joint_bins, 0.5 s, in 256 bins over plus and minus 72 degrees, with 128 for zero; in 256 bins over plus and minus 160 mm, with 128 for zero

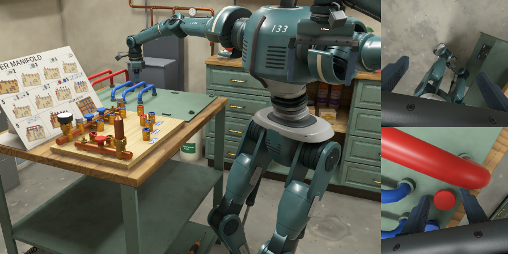R joints 60 92 -110 29 137 -69 -48, 127 -814 890, 0 1 -100, -41 -91 -1, 50. L joints 128 78 -87 128 -56 115 -86, 270 309 1186, 0 1 -100, 58 -82 0, 110. Torso joints 428. Base. Camera 968 781 1399, -55 -74 -39, -81 59 0

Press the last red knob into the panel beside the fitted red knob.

128 128 128 128 128 128 128 52 128 128 128 128 128 128 128 255 128 128 128 128
